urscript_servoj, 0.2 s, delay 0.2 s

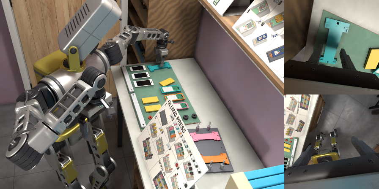R joints 107 41 -64 117 -59 115 -94, 307 -149 419, 0 0 -100, 0 -100 0, 110. L joints 114 117 -130 39 -83 71 -17, -3 761 53, 0 -1 -100, 85 -52 0, 50. Torso joints 464. Base. Camera 835 -665 1211, -42 62 -66, 80 60 5
servoj([1.8708, 0.7158, -1.1191, 2.0432, -1.0277, 2.0100, -1.6364]) # right
rq_move(0) # right
servoj([1.9981, 2.0376, -2.2723, 0.6826, -1.4428, 1.2338, -0.2887]) # left
rq_move(139) # left
set_torso([0.464])
set_base([0.000, 0.000, 0.0000])

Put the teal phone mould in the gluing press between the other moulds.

servoj([2.1700, 2.0482, -2.3646, 0.6092, -1.5247, 1.2103, -0.3183]) # left
set_base([0.000, 0.000, -0.0004])
